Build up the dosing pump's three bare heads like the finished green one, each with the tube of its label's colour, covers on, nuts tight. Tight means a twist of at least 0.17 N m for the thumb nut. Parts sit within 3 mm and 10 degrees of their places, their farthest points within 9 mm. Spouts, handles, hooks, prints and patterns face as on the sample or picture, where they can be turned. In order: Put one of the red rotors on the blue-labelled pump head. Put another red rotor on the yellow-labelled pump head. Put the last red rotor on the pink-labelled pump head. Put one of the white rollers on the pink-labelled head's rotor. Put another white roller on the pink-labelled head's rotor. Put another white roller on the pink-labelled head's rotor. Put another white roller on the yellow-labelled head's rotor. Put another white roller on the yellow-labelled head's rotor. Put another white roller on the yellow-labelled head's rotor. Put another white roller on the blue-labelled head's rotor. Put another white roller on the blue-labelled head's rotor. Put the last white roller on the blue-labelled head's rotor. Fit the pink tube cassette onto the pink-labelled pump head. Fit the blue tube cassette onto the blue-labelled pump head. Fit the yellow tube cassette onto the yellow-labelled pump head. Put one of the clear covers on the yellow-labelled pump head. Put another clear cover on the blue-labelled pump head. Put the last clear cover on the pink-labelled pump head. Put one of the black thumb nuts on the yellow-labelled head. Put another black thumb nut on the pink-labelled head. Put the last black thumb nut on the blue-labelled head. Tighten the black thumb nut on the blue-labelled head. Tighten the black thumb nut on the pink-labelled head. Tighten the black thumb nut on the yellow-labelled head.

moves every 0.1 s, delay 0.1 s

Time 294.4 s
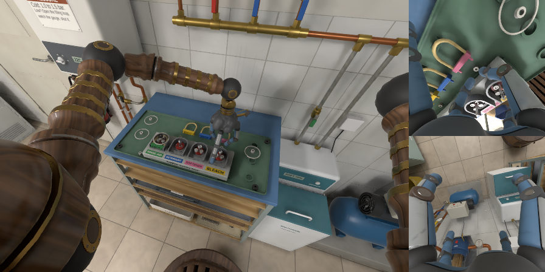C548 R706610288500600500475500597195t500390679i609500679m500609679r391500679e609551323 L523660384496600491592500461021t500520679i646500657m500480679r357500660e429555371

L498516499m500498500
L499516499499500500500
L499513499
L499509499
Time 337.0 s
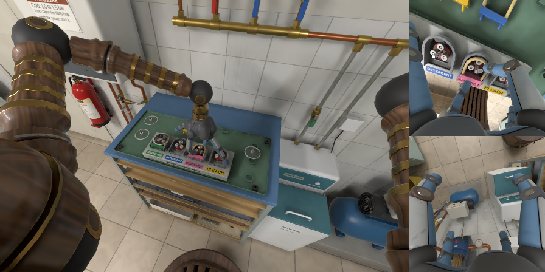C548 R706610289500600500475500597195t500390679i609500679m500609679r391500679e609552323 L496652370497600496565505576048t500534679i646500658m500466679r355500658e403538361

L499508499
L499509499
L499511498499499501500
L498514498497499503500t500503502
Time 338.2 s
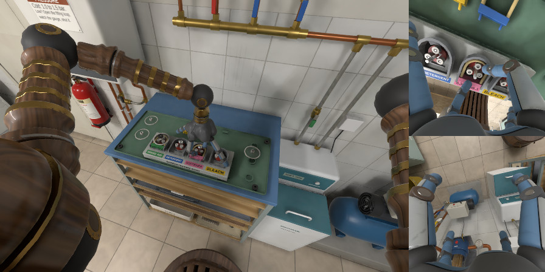C548 R706611289500600500475500597195t500390679i609500679m500609679r391500679e609552323 L496656371496600496566505575041t500530677i645500658m501470677r355500658e404541362

Lt500504502i504500497m500494503r499500499
Li506500496m500491504r494500495
L500499499t500502502i506499495m500494504
L500494500t500495501m500503502
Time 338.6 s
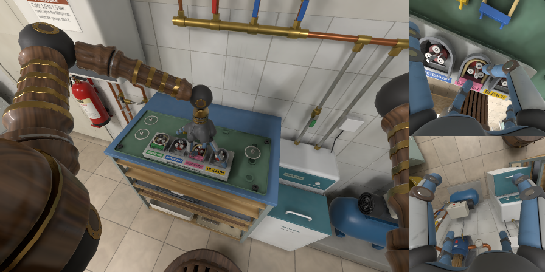C548 R706610289500600500475500597195t500390679i609500679m500609679r391500679e609552323 L496656370497600496566505575039t500531677i644500659m500472677r357500661e404541362

L500487502501499500500t500493501m500505501
L502479512501496500500t500491496i501500499m500514494r501500501
L505474525501493499500t500481489i500501500m500529483r505500504
L507480539501489499500t500498501i505500495m500501501r500499500
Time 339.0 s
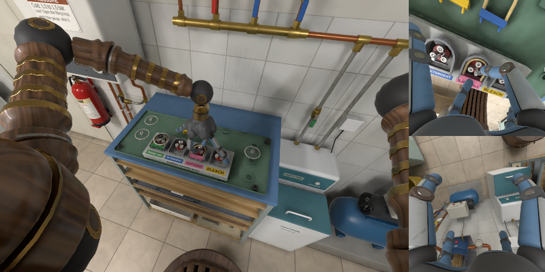C548 R706610289500600500475500597195t500390679i609500679m500609679r391500679e609552323 L496651372496600497564505577029t500524678i641500662m500476678r354500658e404538361

L509491548502485499500t500501501i505500496m500499501r499500499
L510504550502484499500t500511506i506500494m500485509r497500497
L509514546502484499500t500503502i505500495m500495503
L506522533503486499500t500491497i502500499m500511495r503500503
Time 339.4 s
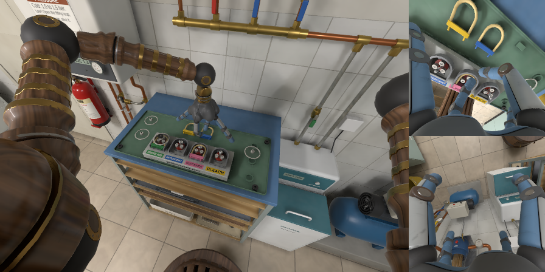C548 R706610289500600500475500597195t500390679i609500679m500609679r391500679e609552323 L501647392498600498547503588019t500521676i642500661m500482675r355500659e408539363

L503526519503489499500t500499501i504500496m500498501r499500499
L500522507502494499500t500493497i502500498m500510495r503500503
L500515501t500505503i504500497m500493505r499500499
L500508499r496500497
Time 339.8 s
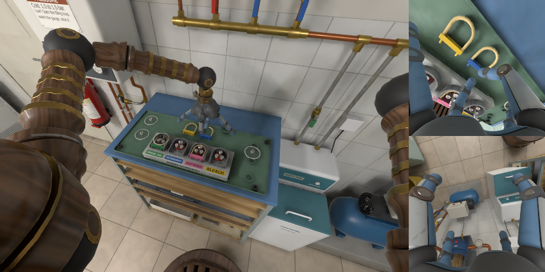C548 R706610288500600500475500597195t500390679i609500679m500609679r391500679e609552323 L502656402500600499532501595015t500518677i644500659m500483675r357500660e413546366

L499503498501500500500m500493504r496500497
L499500499
hold
Li502500498
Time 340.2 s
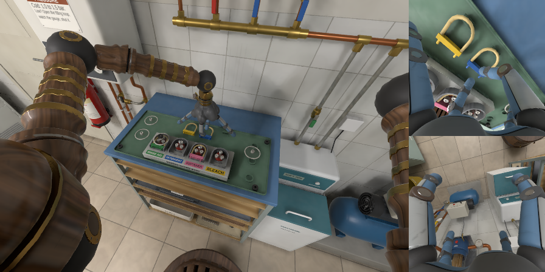C548 R706610288500600500475500597195t500390679i609500679m500609679r391500679e609552323 L503659402500600500532500595023t500521679i644500659m500479679r354500658e413547366

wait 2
L500506499i503500497
L500512499
L500516500
L499516500
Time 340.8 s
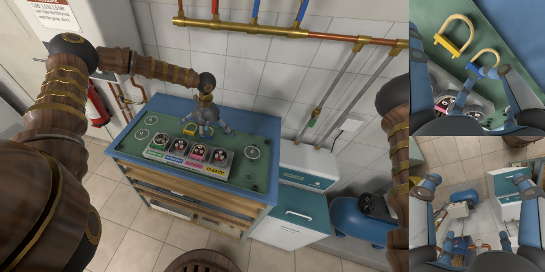C548 R706610288500600500475500597195t500390679i609500679m500609679r391500679e609552323 L503661402500600500532500595023t500522679i644500660m500479679r355500658e413549367

L499514499
L499509499
L499504499
hold
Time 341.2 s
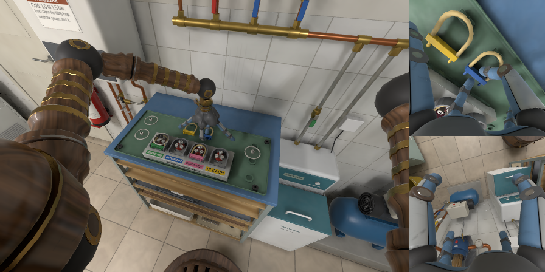C548 R706610288500600500475500597195t500390679i609500679m500609679r391500679e609552323 L503667402500600500532500595023t500522679i644500660m500479679r355500658e414552367

hold
hold
Lt500495500i502500498m500505500
hold
Lt500495500m500505500
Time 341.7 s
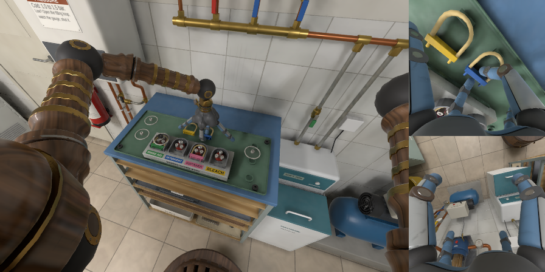C548 R706610288500600500475500597195t500390679i609500679m500609679r391500679e609552323 L503668402500600500532500595022t500521679i644500660m500479679r355500658e414553367

Lt500495500m500506500
Lt500495500m500506500
Lt500498499m500502499
Lt500493495i502500498m500512492r501500501
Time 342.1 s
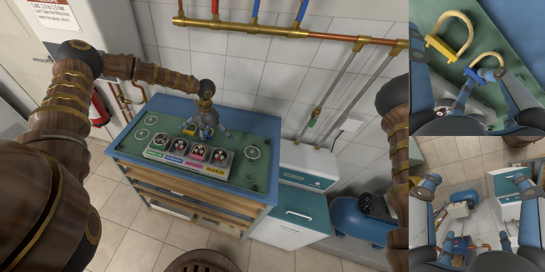C548 R706610288500600500475500597195t500390679i609500679m500609679r391500679e609552323 L503668402500600500532500595011t500515680i643500661m500484680r355500658e414552367

Lt500485490i498500502m500522485r504500504
Lt500480487i494500505m500529480r508500507
Li492500506m500527481r509500507
L499494499i492500506r508500506
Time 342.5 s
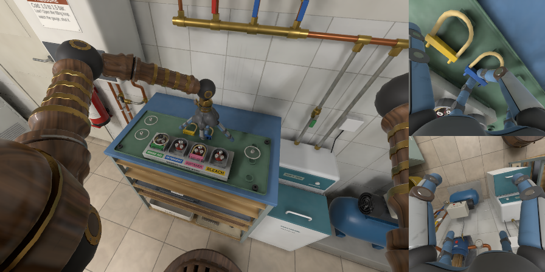C548 R706610288500600500475500597195t500390679i609500679m500609679r391500679e609552323 L503668402500600500532500595008t500514678i639500664m500486678r360500663e414553367

L499486499i493500505r508500506
L498475498i493500505r508500505
L495464495i494500504r507500505
L489458489
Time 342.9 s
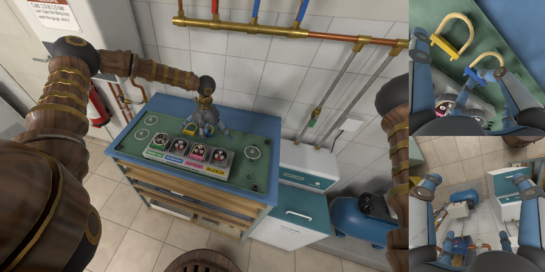C548 R706610288500600500475500597195t500390679i609500679m500609679r391500679e609552323 L503662402500600500532500595008t500514678i631500670m500486678r369500669e413549366

L481459482i499500500m500527482r504500502
L473467475i499500500r499500499
L466477469i498500501r499500499
L463488465i495500503r502500501
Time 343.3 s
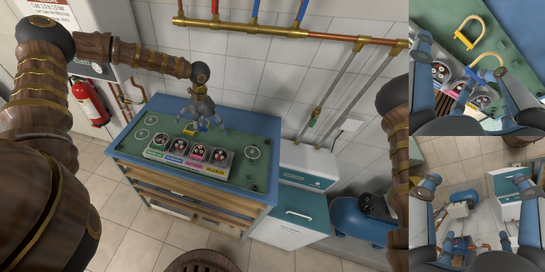C548 R706610288500600500475500597195t500390679i609500679m500609679r391500679e609552323 L495646395500600501532499595008t500514678i627500672m500486678r374500673e403536360

L461496464
L462502465
L464507466r503500502
L470512471
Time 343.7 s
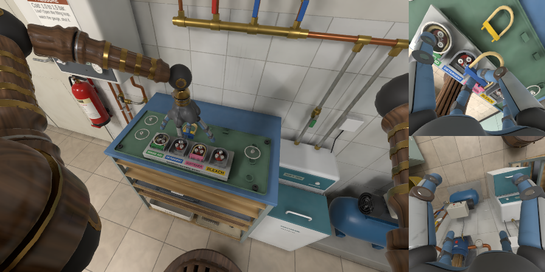C548 R706610289500600500475500597195t500390679i609500679m500609679r391500679e609552323 L479643381500600501532499595008t500514678i622500675m500486678r376500674e388530350

L478516479
L487517487r500500499
L494513494
L498508498r500500499
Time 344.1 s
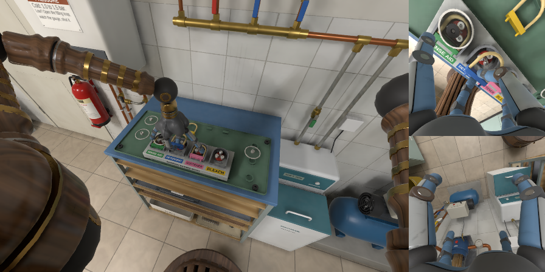C548 R706610289500600500475500597195t500390679i609500679m500609679r391500679e609552323 L469649371500600501532499595008t500514678i622500675m500486678r378500675e380531344

Lr504500502
Lr506500503
hold
hold
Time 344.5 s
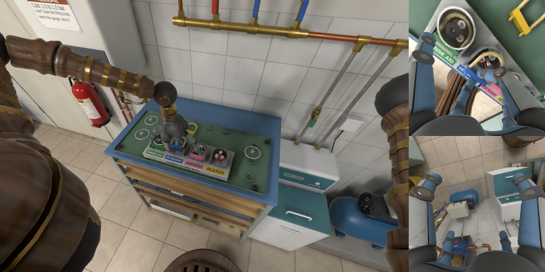C548 R706610289500600500475500597195t500390679i609500679m500609679r391500679e609552323 L469652371500600500532500595008t500514678i622500675m500486678r381500676e380532345

Li504500497r496500497
Lr494500496
Li504500497r494500496
Li504500497r492500495
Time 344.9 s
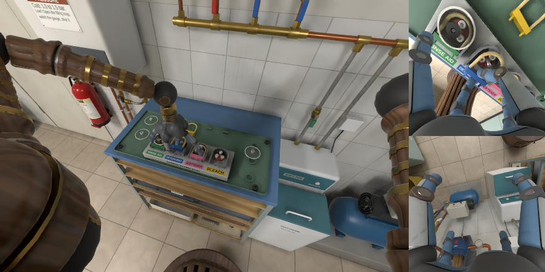C548 R706610289500600500475500597195t500390679i609500679m500609679r391500679e609552323 L469651371500600500532500595008t500514678i625500673m500486678r379500674e380532345

Li504500497r492500495
Li504500497r491500495
Li504500496r492500494
Li505500496r493500495
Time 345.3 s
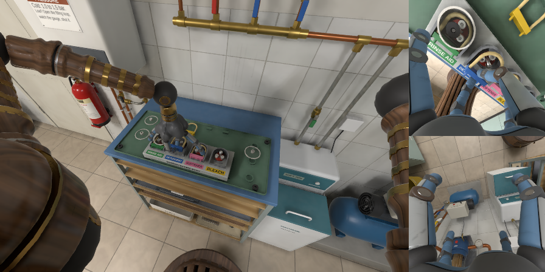C548 R706610289500600500475500597195t500390679i609500679m500609679r391500679e609552323 L469651371500600500532500595008t500514678i629500670m500486678r370500668e380532345

hold
hold
L499502498502500493500
L499504498504501486500
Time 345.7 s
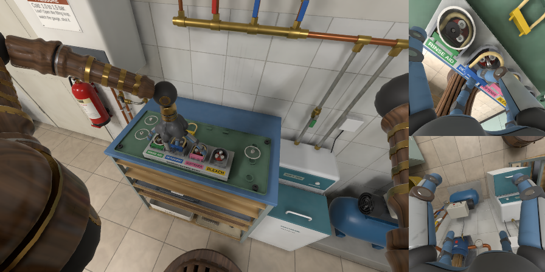C548 R706610289500600500475500597195t500390679i609500679m500609679r391500679e609552323 L469652371501600501532499595008t500514678i633500666m500486678r365500664e380532345

L497505497505501488500
L497504497505500494500
L498503499504499498500
L498501500502500501500
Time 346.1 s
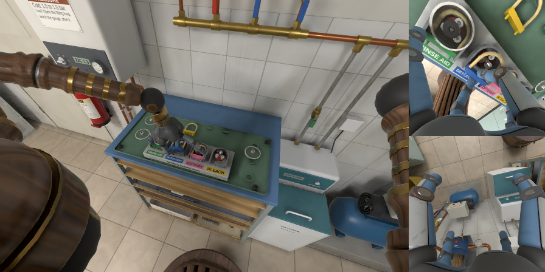C548 R706610289500600500475500597195t500390679i609500679m500609679r391500679e610552323 L469654371515599507531489594008t500514678i633500666m500486678r364500664e370537337

L499502499502500507500
L502503498504500511500
L503506498503500509500
L502507499
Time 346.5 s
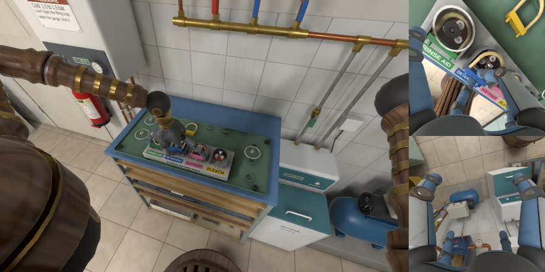C548 R706610289500600500475500597195t500390679i609500679m500609679r391500679e609552323 L468655371505599511533488594007t500513678i633500666m500486678r364500664e374535341

L500509499
L499510499
L499510497
L499508496
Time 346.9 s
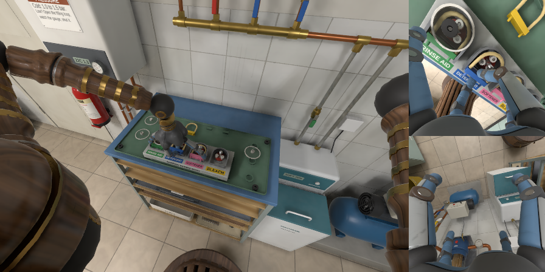C548 R706610289500600500475500597195t500390679i609500679m500609679r391500679e609552323 L469657371503599512533488594007t500513678i633500666m500487678r364500664e377536344

L499508496
L499508497
L499507497
hold
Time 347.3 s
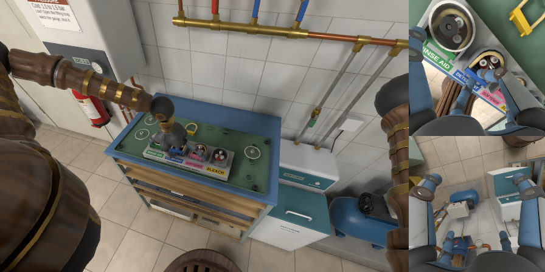C548 R706610289500600500475500597195t500390679i609500679m500609679r391500679e609552323 L469659370503599512533488594007t500514678i633500666m500487678r364500664e377538344

hold
L500502498t500485491i503500498m500520487r497500498
L500499499t500495497i502500499m500507496r499500499
L500498499t500501500i499500500m500499500r501500500
L500496499t500502500i498500501
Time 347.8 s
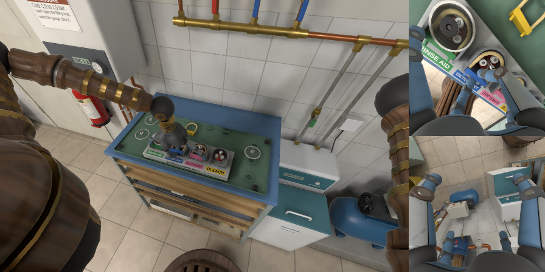C548 R706610289500600500475500597195t500390679i609500679m500609679r391500679e609552323 L469659370503599511533488594010t500515678i635500665m500485678r363500663e377537344

L498490499t500502500m500499500r501500501
L495484501t500502499m500499499
L493482504499497500500t500505500i502500499m500495499r498500499
L493485507497492501500t500511500i507500496m500488500r494500497
